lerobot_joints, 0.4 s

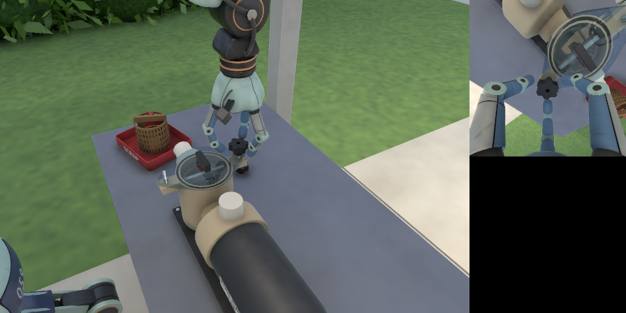R joints 2 21 97 1 51 -110, 483 -16 850, -1 0 -100, -31 95 1, 50, tips 0 -33 147, 29 16 147, -29 17 146. Torso joints 152. Base. Camera 242 -492 1248, 34 70 -63, 89 -45 -2
{"j1.pos": 2.0, "j2.pos": 21.1, "j3.pos": 97.5, "j4.pos": 0.8, "j5.pos": 50.5, "j6.pos": -110.4, "grip.pos": 35, "thumb_x.pos": 0.0, "thumb_y.pos": -33.1, "thumb_z.pos": 146.7, "index_x.pos": 28.7, "index_y.pos": 16.4, "index_z.pos": 146.7, "middle_x.pos": -28.9, "middle_y.pos": 16.6, "middle_z.pos": 146.1, "t1.pos": 151.6, "forward.pos": 0.0, "left.pos": 0.0, "turn_left.pos": 0.0}

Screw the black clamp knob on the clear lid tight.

{"j1.pos": 1.9, "j2.pos": 21.1, "j3.pos": 97.3, "j4.pos": 0.7, "j5.pos": 50.7, "j6.pos": -129.7, "grip.pos": 36, "thumb_x.pos": 0.0, "thumb_y.pos": -33.0, "thumb_z.pos": 146.8, "index_x.pos": 28.8, "index_y.pos": 16.6, "index_z.pos": 146.8, "middle_x.pos": -29.0, "middle_y.pos": 16.6, "middle_z.pos": 146.1, "t1.pos": 151.6, "forward.pos": 0.0, "left.pos": -0.1, "turn_left.pos": 0.0}
